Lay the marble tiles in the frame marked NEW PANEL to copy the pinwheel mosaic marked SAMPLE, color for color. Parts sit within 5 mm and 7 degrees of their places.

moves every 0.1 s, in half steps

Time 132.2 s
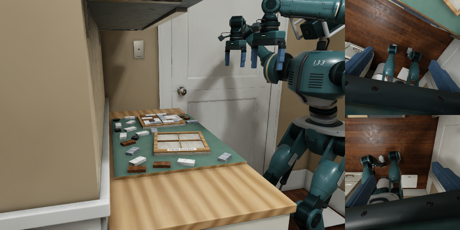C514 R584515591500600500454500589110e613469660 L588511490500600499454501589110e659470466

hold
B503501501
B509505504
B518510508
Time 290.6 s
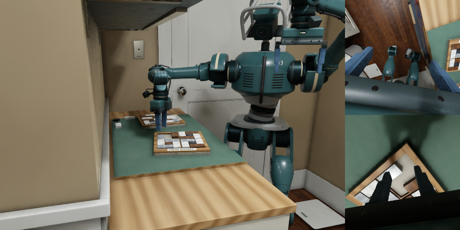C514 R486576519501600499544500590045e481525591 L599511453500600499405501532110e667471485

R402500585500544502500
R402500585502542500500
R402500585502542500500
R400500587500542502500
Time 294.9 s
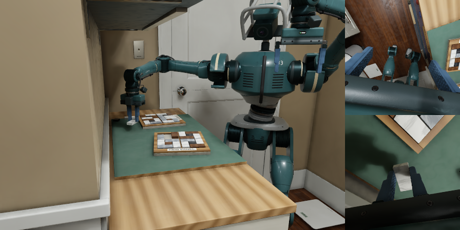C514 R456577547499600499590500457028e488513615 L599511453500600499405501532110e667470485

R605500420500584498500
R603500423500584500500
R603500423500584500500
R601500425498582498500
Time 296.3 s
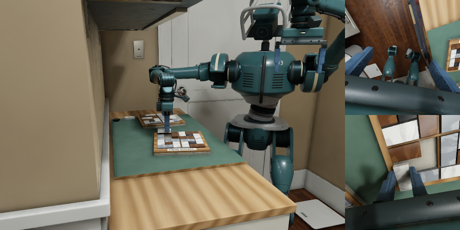C514 R495578519500600500506500400028e481526592 L599511453500600499405501532110e667471485

R496506504
R498508504
R500510500
R502510498
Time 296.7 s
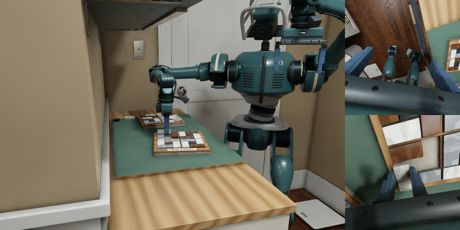C514 R495580519500600500506500400028e481526593 L599511453500600499405501532110e667471485

R502510498
R500510500
R498508502
R496506502498500500500
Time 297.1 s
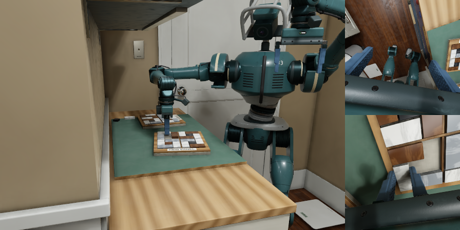C514 R495582519500600500506500400028e481526593 L599511453500600499405501532110e667471485

R498504500
hold
R500502500
hold
hold
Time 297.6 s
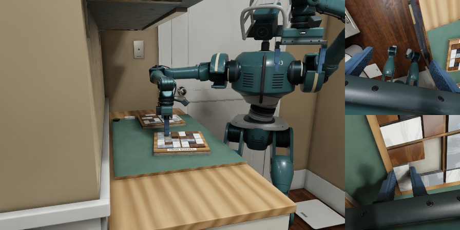C514 R495583519500600499506499400028e481526593 L599511453500600499405501532110e667471485

R500500500500500500517
hold
hold
hold
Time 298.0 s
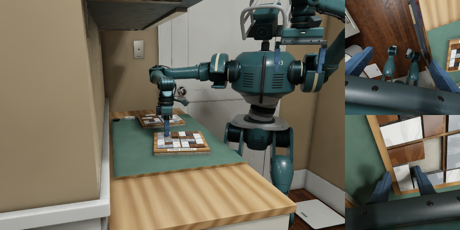C514 R495583519500600499506499400045e481526593 L599511453500600499405501532110e667471485

hold
R500494500
R500488500
R498480504
R493474509
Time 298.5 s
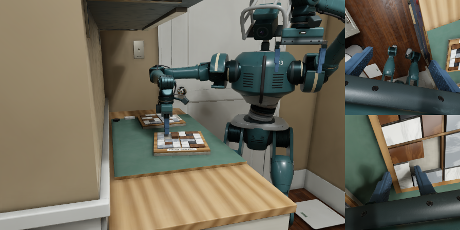C514 R494580519500600499506499400045e481526594 L599511453500600499405501532110e667471485

R478472530500498500500
R462478557500496500500
R444488584500494500500
R429496605500492500500e539446600
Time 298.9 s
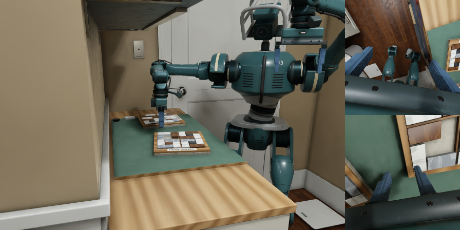C514 R486576531500600499509499400045e484518606 L599511453500600499405501532110e667471485

R422498616502492500500
R420500620502492500500
R420500620500492500500
R420500620500492500500
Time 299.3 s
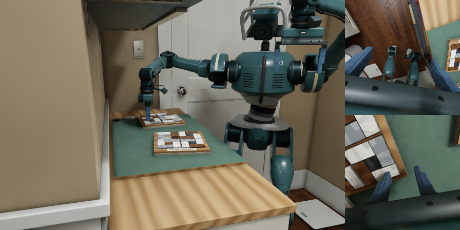C514 R469576557500600499514499401045e495507626 L599511453500600499405501532110e667471485

R422500618502492500500e541482545
R420500618502492500500e533494536
R420504616500490500500e524500526
R424508616500490502500e515502517
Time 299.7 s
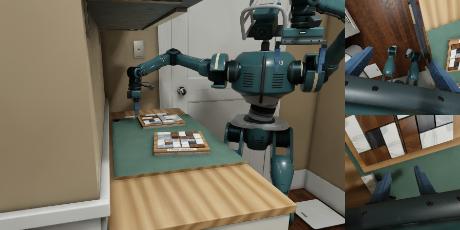C514 R451576583501600499520498402045e503504634 L599511453500600499405501532110e667470485

R435514599502492502500e504506506
R447516578502494500500e496510498
R467514544
R485512519
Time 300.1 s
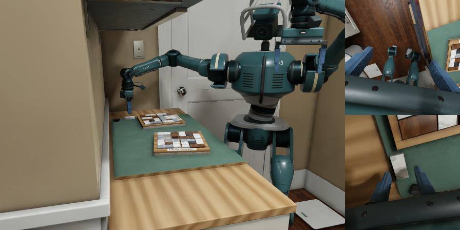C514 R439579600501600499525499403045e503506634 L599511453500600499405501532110e667471485

R496508506
hold
hold
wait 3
R502500498
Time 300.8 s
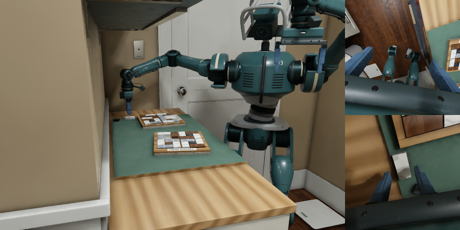C514 R439580600500600499525499403045e503506634 L599511453500600499405501532110e667471485

hold
hold
hold
R500508500498500502500
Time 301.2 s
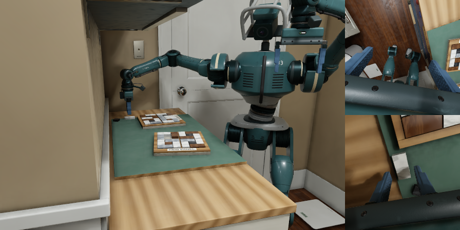C514 R439580600500600499525499403045e503506634 L599511453500600499405501532110e667471485

R502516500
R502522502
R502524500
R500518500
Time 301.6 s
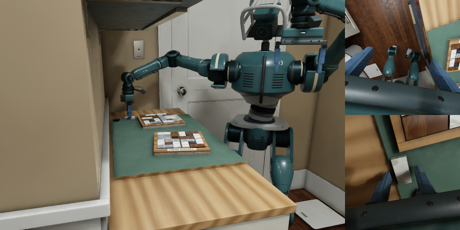C514 R439585600500600498525499403045e503507634 L599511453500600499405501532110e667471485

R500510500
R500504500
R500502500
hold
hold
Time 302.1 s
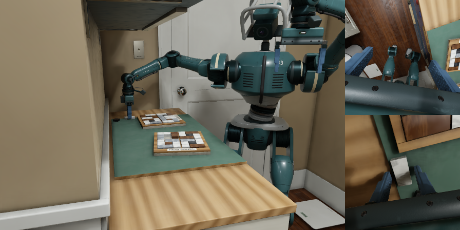C514 R439586600499600498525499403045e502507634 L599511453500600499405501532110e667471485

R500500500500500500478
hold
hold
hold
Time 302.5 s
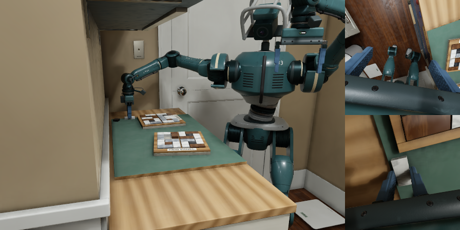C514 R439586600499600498525498403028e502507634 L599511453500600499405501532110e667471485

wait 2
R500498500500500500494
R500492500
R500482500
R500470498
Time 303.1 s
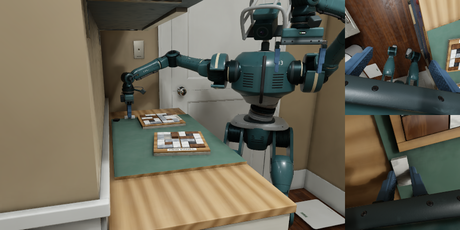C514 R439584600499600498525499403028e503507634 L599511453500600499405501532110e667471485

R504464494
R514468477500502500500
R529474454e506492504
R547486423500504500500e500496498
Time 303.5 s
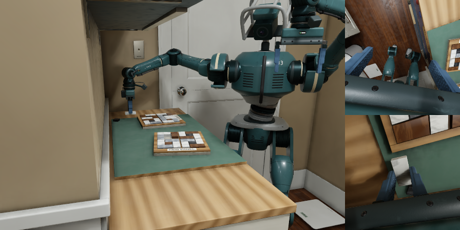C514 R443577595499600498524499403028e504504635 L599511453500600499405501532110e667471485

R563496397500506500500e491498491
R570500385500506500500e481502481
R572500383500508498500e472506472
R572502383500508498500e463514462
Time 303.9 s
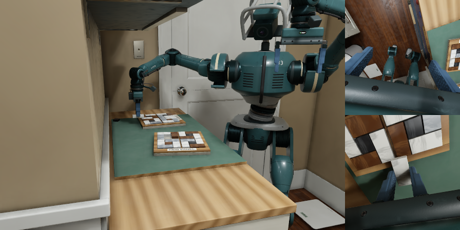C514 R457577571499600499519499402028e500505631 L599511453500600499405501532110e667471486

R574502381500508498500e457524453
R574500381498506500500
R574500383500506500500
R574500381500508498500
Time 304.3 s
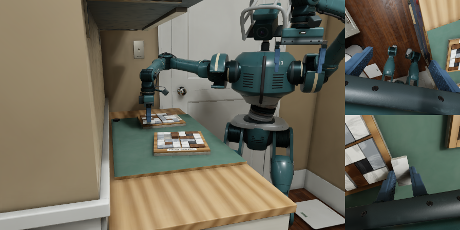C514 R474577545499600500514500401028e490511618 L599511453500600499405501532110e667471486

R574502381500508498500
R572500383500508500500
R572500383498508500500
R567502391498506500500e484554381
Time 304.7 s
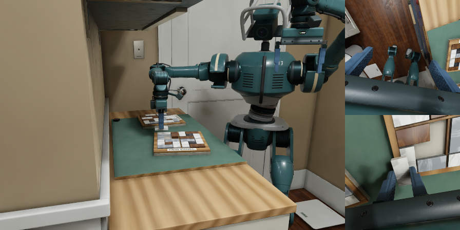C514 R490577519500600500509500400028e481525594 L599511453500600499405501532110e667471486

R558504406500506500500e494538392
R542504435
R522506464
R509506485
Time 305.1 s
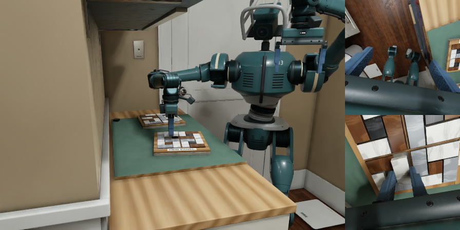C514 R500578505500600500506500400028e481531577 L599511453500600499405501532110e667470485

hold
hold
hold
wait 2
R498502502
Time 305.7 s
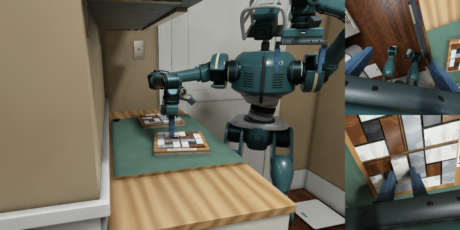C514 R500578504500600500506500400028e481532576 L599511453500600499405501532110e667470485

hold
R500500502
hold
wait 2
R500502498
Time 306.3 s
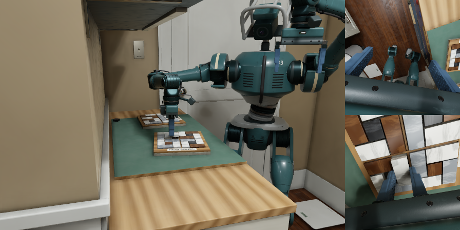C514 R500578504500600500506500400028e481531577 L599511453500600499405501532110e667470485

R502506498500500502500
R502510498
R498510500
R496510502
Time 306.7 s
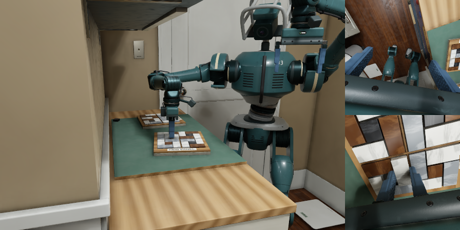C514 R500580504499600500506500400028e481532576 L599511453500600499405501532110e667470485

R498508502
R500506500
R502502498
hold
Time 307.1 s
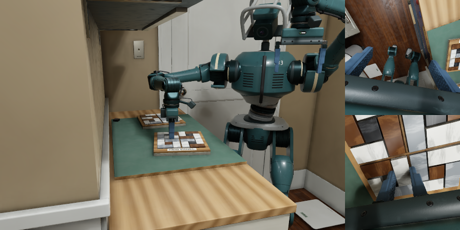C514 R500582504499600500506500400028e481532576 L599511453500600499405501532110e667470485

hold
hold
R500500500498500500517
hold
hold
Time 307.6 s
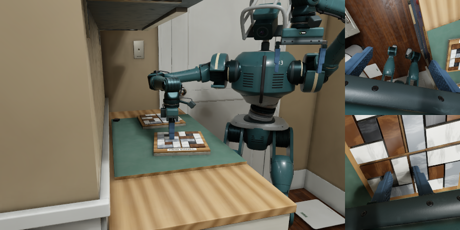C514 R500582504499600499506499400045e481532577 L599511453500600499405501532110e667470485

hold
R500498500
R500492500
R498486502500498500500
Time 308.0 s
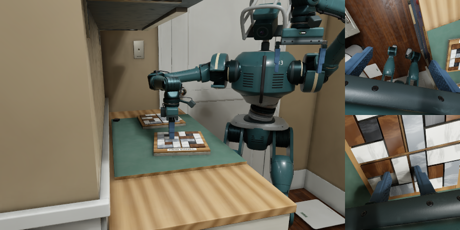C514 R500580504499600499506499400045e481532577 L599511453500600499405501532110e667470485

R496480504500494500500
R485478517500482500500
R465480541502460500500
R443486566502438500500
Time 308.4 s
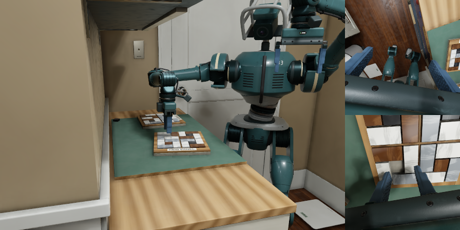C514 R494576510499600499528500404045e481529582 L599511453500600499405501532110e667470485

R428494583500422500500
R420498592500410500500
R418500594502408500500
R418500594502408500500
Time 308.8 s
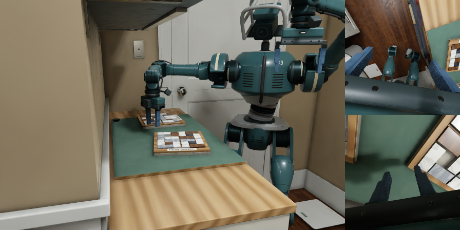C514 R477576530499600499581500441045e483520603 L599511453500600499405501532110e667470485

R418500594500408500500
R418500594500408500500e531466564
R418500592502408500500e528474550
R422500590502410500500e525478540
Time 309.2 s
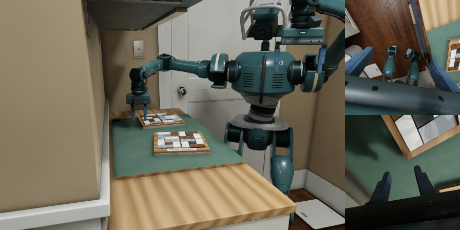C514 R459576550500600499600500506045e489512617 L599511453500600499405501532110e667471485

R422500590500410502500e522484535
R422500590500410502500e518492527
R422500588502412500500
R420504590502410500500
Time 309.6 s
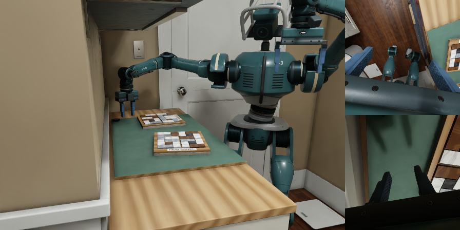C514 R441576570500600499575501567045e493509623 L599511453500600499405501532110e667471486

R422510590500410500500
R430516583500418502500
R439520570502428502500
R455520549502448500500
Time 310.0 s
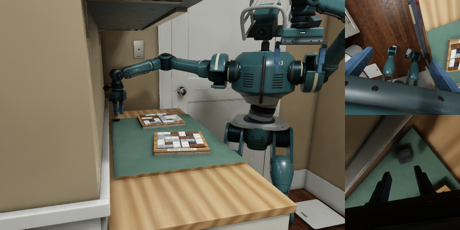C514 R426579587500600498527501596045e492511622 L599511453500600499405501532110e667471486

R478518526500472500500
R493512509500488502500
R498504502
hold
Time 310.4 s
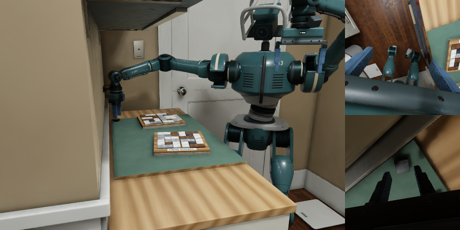C514 R424582589500600498519502598045e491512620 L599511453500600499405501532110e667471486

hold
R494506502500504500500
R490512505500508500500
R492518503500508500500
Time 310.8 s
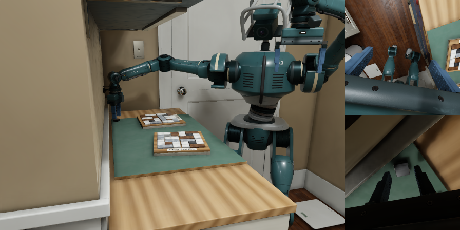C514 R423583589499600498522502597045e491512619 L599511453500600499405501532110e667471486

R496520500
R500516500
R500508498
hold
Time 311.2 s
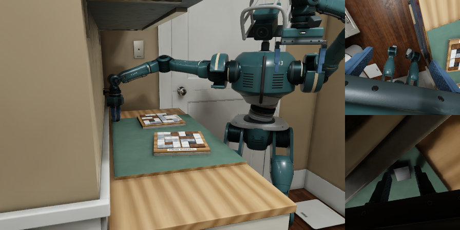C514 R423586589499600498523502597045e490513618 L599511453500600499405501532110e667471486

hold
R500500502
hold
R500500500500500500477
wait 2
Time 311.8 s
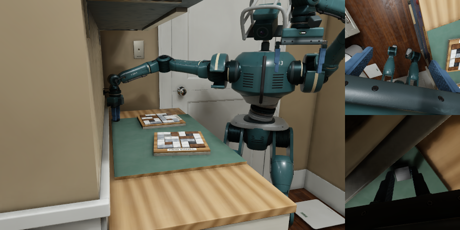C514 R423586589499600499523502597029e490513618 L599511453500600499405501532110e667471486

hold
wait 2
R500498500500500500493
R500492500500500500504
R500482500
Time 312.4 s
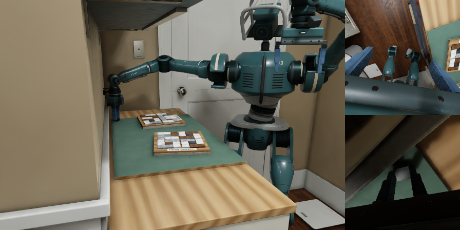C514 R423585589499600499523501597028e490513619 L599511453500600499405501532110e667471486

R502470500
R506464496e505498510
R517468481500498500500e505502512
R533476462500496500500e509492513
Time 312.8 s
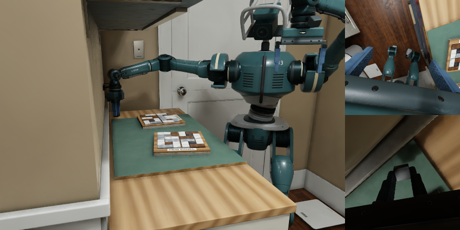C514 R425579588499600499523502597028e491512621 L599511453500600499405501532110e667471485

R558486436500494500500e509488513
R574496417500492500500e509490511
R584500408500490498500e502494502
R588500406500490498500e496502494
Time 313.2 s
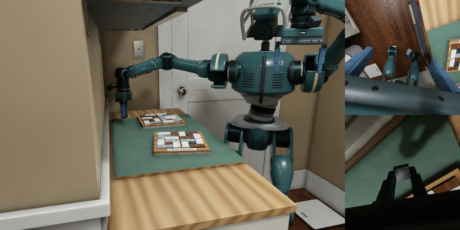C514 R440577571499600499517501599028e493510623 L599511453500600499405501532110e667471486

R589500401500490498500e491508489
R587500402498490500500e484510477
R587502404500490500500e480514469
R589500403500490498500e473526456
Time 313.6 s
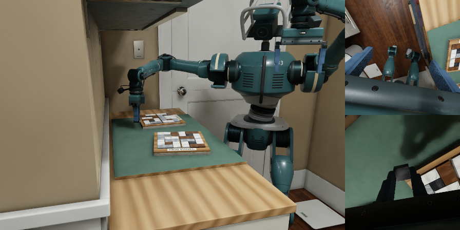C514 R460577550499600500509500600028e490512618 L599511453500600499405501532110e667471485

R587500404500490498500
R587500404500488500500
R589500403500488500500
R588500406498490498500
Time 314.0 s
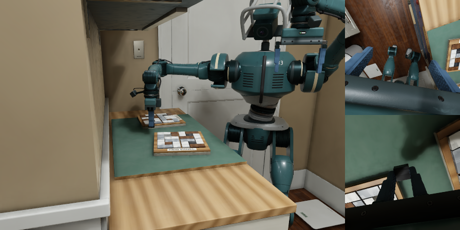C514 R479577529499600500501500600028e483520604 L599511453500600499405501532110e667470485

R580502412498492498500
R569504423500492500500
R546504447500494500500
R526506470
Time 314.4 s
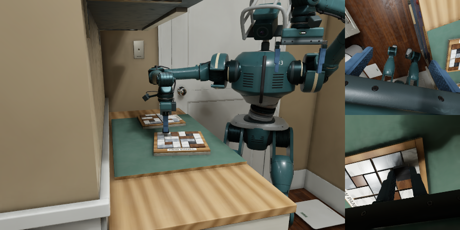C514 R494577513499600500495500600028e481527586 L599511453500600499405501532110e667470485

R511506489
hold
hold
hold
R500502500
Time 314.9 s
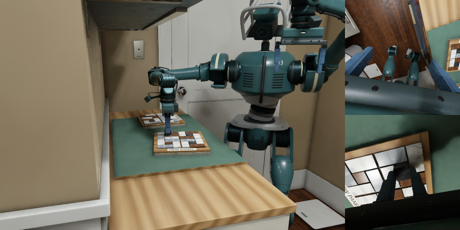C514 R496578511500600500495500600028e481528585 L599511453500600499405501532110e667470485

R500506500
R500508500
R500510502
R500510502
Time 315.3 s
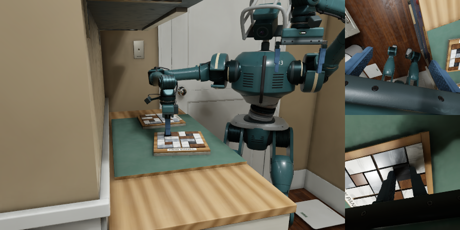C514 R496580512500600500495500600028e481528585 L599511453500600499405501532110e667470485

R500510500
R500508500
R500506500
hold
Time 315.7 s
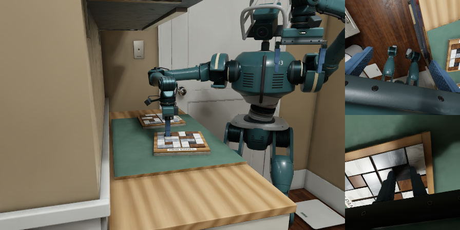C514 R496582512500600500495500600028e481528585 L599511453500600499405501532110e667470485

hold
R500500500500500500540
R500500500500500500540
R500500500500500500540
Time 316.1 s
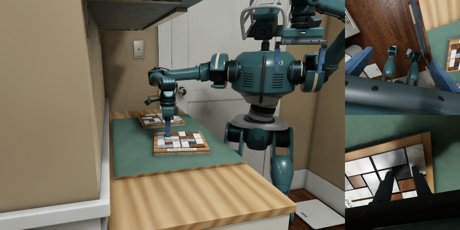C514 R496582512500600500495500600041e481528585 L599511453500600499405501532110e667470485

R500500500500500500540
R500500500500500500540
R500500500500500500540
R500500500500500500540
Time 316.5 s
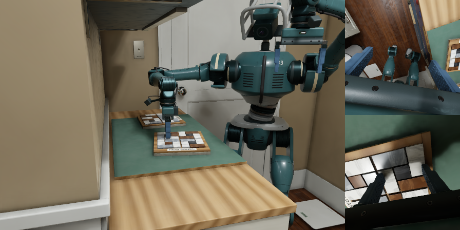C514 R496582512500600500495500600077e481528585 L599511453500600499405501532110e667470485

R500500500500500500537
hold
hold
hold
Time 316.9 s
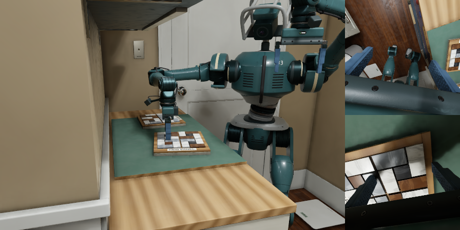C514 R496582512500600500495500600110e481528585 L599511453500600499405501532110e667470485

hold
hold
R500496500
R500490500
R500474502
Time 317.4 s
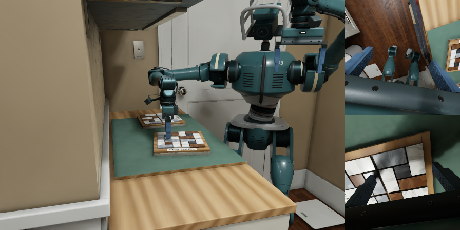C514 R496580512500600500495500600110e481528585 L599511453500600499405501532110e667470485

R500454506
R503440520
R507436538
R512436559
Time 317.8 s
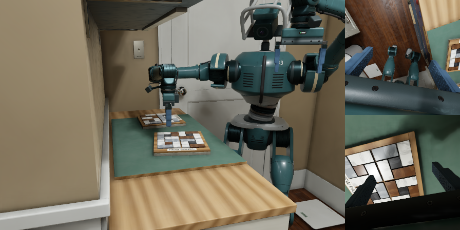C514 R497567518500600499495500600110e481525589 L599511453500600499405501532110e667470485

R513442577
R514458579
R513476569
R509490547
